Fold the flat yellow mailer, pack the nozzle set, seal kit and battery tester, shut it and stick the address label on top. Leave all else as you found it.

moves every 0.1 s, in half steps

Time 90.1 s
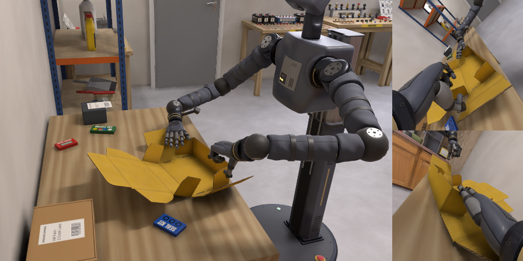C527 R489692586516586452496452412027t554604575i527643597m504650606r482645597l460623586e535653683 L523659502472594519543530415028t516483607i516424608m506456574r490459565l478460558e622617470

Rl500501498 L538482406528508489500t499502502i499497503r500501501
Rt505496503 L540500404519506493500t499505506i499495507
L540516404510502495500i500497504l500501501e493498500
Rt503497503l500501499 L536522414t500504506i500495506
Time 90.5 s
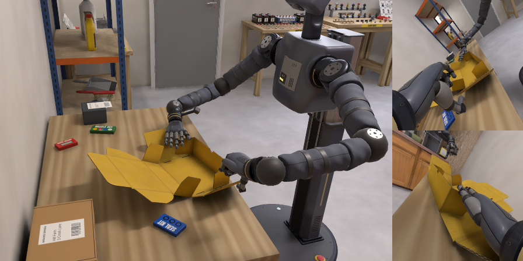C527 R489692586517586452496452412028t556604575i527643597m504650606r482645597l460622586e535653683 L533657481479590537541543419036t515488613i515418615m506456574r490460566l479461559e621617470

L530520431
L517516459
Rl499501498 L506508483t500501501
Lt500501501
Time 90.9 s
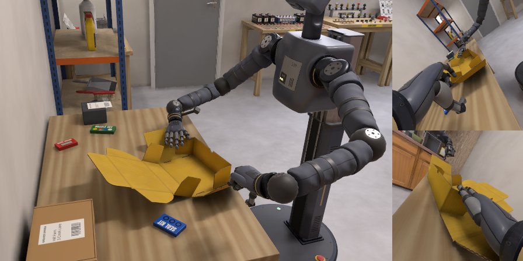C527 R489692586517586452496452412028t556604574i527643597m504650606r482645597l460624585e535653683 L537660471480590538541543420040t515491616i515414618m506456574r490460566l478461560e620617471

hold
Rl500501499
hold
hold
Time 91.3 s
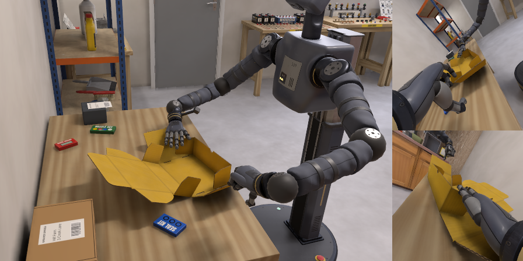C527 R489692586517586452496452412028t556604574i527643597m504650606r482645597l460623586e535653683 L537660471480591537542542419041t515492617i515414618m506456574r490460566l478461560e620617471

Rl500502498 L501500498
L501498498
hold
hold
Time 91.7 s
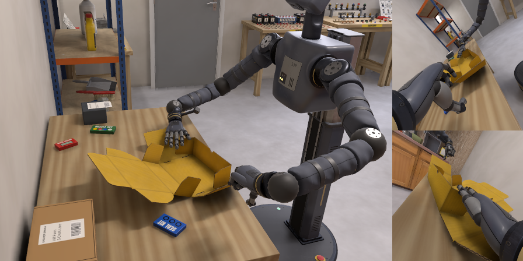C527 R489692586517586452496452412028t556604574i527643597m504650606r482645597l460624584e535653683 L538659471480591537542542419041t515492617i515414618m506456574r490460566l478461560e620617471

hold
Lt500501500i500499501m500500501
Lt500505504i501494505m499499512r500501505l501500501
Rt502498503 Lt501512506i503487507m498489532r499498527l501502514
Lt496516506i505486506m498461547r496472551l499490538
Lt498513502i505490502m498441538r498446550l493458547
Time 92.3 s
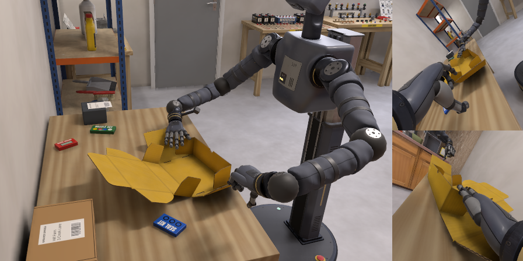C527 R489692586517586452496452412028t556604574i527643597m504650606r482645597l460624584e535653683 L538659471480591537542542419064t515503623i518401625m505447606r489459593l480464575e620617471

Rt502496504 Lt502508500m499448519r498436529l492438530
Rt502497504 Lt502505499i502497499m500475503l494448508
Lm500490500l498473495
Lr500493498l501490496
